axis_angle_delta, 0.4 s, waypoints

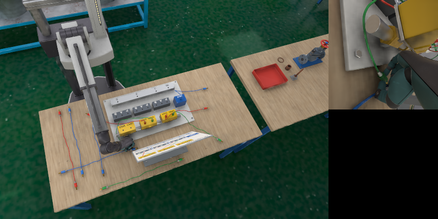R 732 142 799, 33 30 -90, -62 78 3, 1, tips 17 33 104, 19 60 104, 7 36 87, -8 31 78, -18 32 70. Base. Camera 1155 91 2276, -38 23 -90, 35 93 9

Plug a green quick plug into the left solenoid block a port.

position: 0.0 0.0 0.0; gripper: 0.0; thumb: 0.2 0.9 -0.4; index: 0.1 -1.0 -0.6; middle: 0.0 -0.3 -0.7; ring: 0.0 -0.2 -0.6; little: 0.3 -0.2 -0.7
base: 0.0 0.0 0.0
